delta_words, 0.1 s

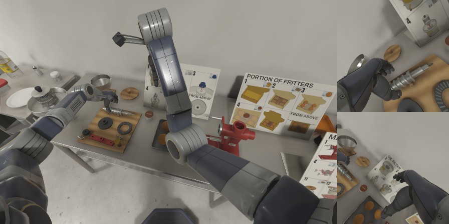R -44 337 477, 0 100 0, 0 0 100, 96, tips 15 -12 123, 21 106 124, 4 106 125, -13 107 122, -28 104 102. L -329 631 576, 0 100 0, -24 0 -97, 60, tips 15 -9 124, 21 -84 126, 4 -84 125, -12 -85 122, -28 -87 109. Base. Head 0 50. Camera 1526, 0 77 64, 100 0 0

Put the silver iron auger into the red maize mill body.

R right 0 L right 1 down 27 tipaway 0 open 1t500500500i500500500m500500500r500500500 B500500500
